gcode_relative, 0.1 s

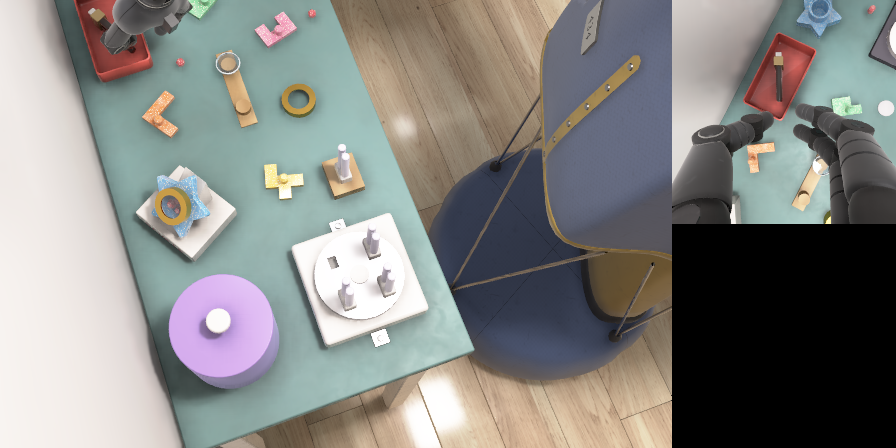R 795 -104 109, 32 -22 -92, -69 -72 -6, 27, tips 0 -25 176, 15 24 178, -15 24 178. Camera 471 556 1202, 1 -31 -95, -100 -4 0

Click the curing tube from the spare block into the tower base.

G91 G1 X-18.9 Y11.1 Z2.7 A3.3 B1.8 C-1.4 S26.7
